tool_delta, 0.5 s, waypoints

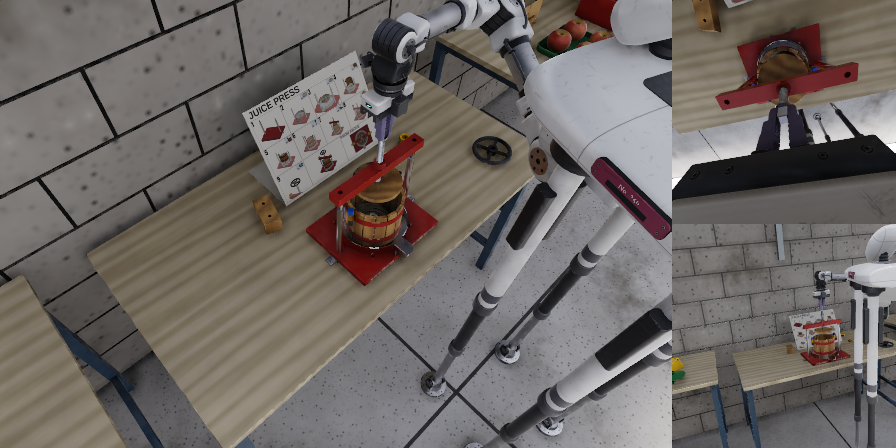R 107 710 766, 0 100 0, 74 0 68, 12. Base. Camera 1806, 0 81 59, 100 0 0

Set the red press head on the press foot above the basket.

R500500512500500500488 B500499500
